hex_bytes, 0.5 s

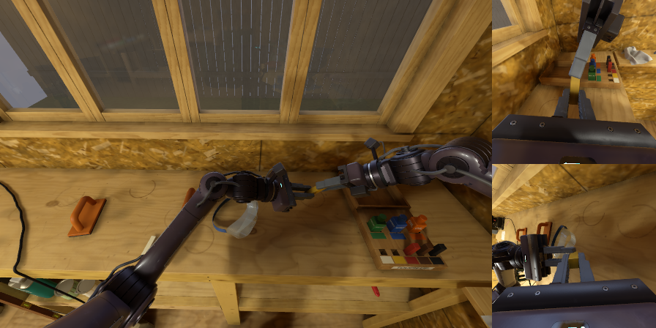R 222 432 363, -66 68 31, 75 62 23, 16. L 185 460 364, 93 33 19, 13 19 -97, 15. Base. Head 0 43. Camera 1646, 0 69 73, 100 0 0

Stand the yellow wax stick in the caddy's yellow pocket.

8028067FC7FE7F8804E1B7FB7FB7FA800800800A8E800800800800800
